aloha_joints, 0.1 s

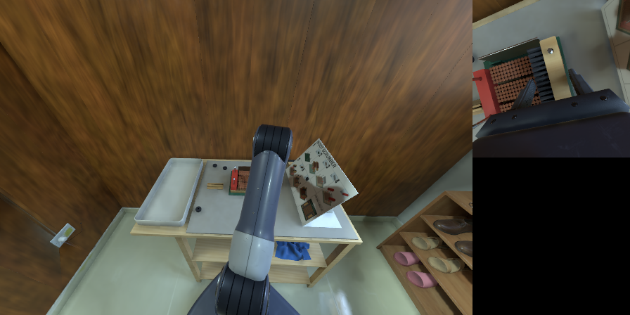R joints 65 51 78 15 27 154, 342 -535 905, 29 -34 -90, -77 -64 0, 69. Torso joints 527. Base. Camera 0 88 1566, 54 -58 -61, -73 -68 0
[1.129, 0.882, 1.356, 0.258, 0.468, 2.681, 0.63, 0.527, 0.000, 0.000, 0.000]

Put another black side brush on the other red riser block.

[1.128, 0.864, 1.355, 0.245, 0.485, 2.689, 0.63, 0.527, 0.000, 0.000, 0.000]
